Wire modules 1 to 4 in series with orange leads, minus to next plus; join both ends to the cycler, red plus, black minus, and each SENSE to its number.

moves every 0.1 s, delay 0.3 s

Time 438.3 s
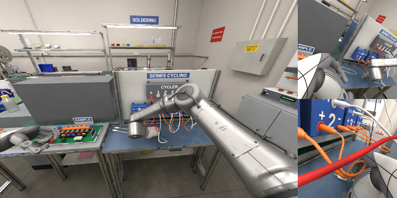C526 R510638382506591540595483524011t517531622i518570623m507547580r489543571e542542333 L410579315588547496500491400011t517469622i518430623m507453580r489457571e362613229

R525504512505496501500
R518503508501499502500e511498501
R510503504499500506500
R504505501497500509500
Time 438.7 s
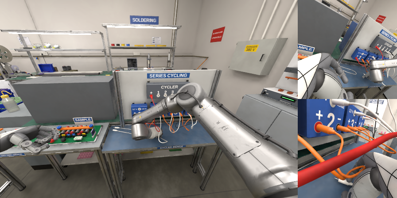C526 R516640386504589546594481528011t517531622i518570623m507547580r489543571e546541334 L410579315588547496500491400011t517469622i518430623m507453580r489457571e362613230

R502506500496500511500
R502506500497500510500t500501501
R502504499498500506500
hold
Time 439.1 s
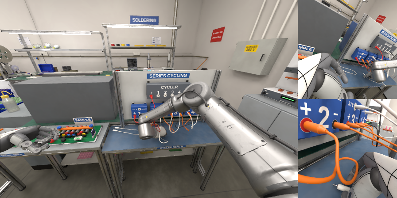C526 R520642388496589545595489530011t517531622i518570623m507547580r489543571e552541335 L410579315588547496500491400011t517469622i518430623m507453580r489457571e362613229

Rt500502500i500498500
R501502499t500504499i501494498m500500497r500501498
Rt500505499r500500497
Rt500504499i501495499m500500496r500500497
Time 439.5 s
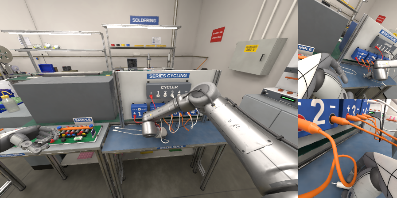C526 R520644389487590542595499530010t517533622i518570623m507547580r489543571e557541335 L410579316588547496500492400011t517469622i518430623m507453580r489457571e362613230

Rt500506499i501494499m500500497r500500497
Rt500507498i501494498m500500497r500500497
Rt500507499i501494498m500500497r500500497
Rt500507499i501494498m500500497r500500497
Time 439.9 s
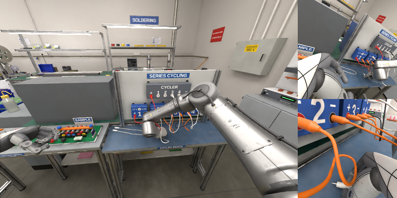C526 R520644389487590542595499530002t518537621i519564622m507547576r489543568e557541335 L410579316588547496500491400011t517469622i518430623m507453580r489457571e362613230

Rt500506499m500500497r500501497
R501499499t500507499i501493498m500500497r500501497
Rt500507498m500500497
Rt500507498m500501497r500501498
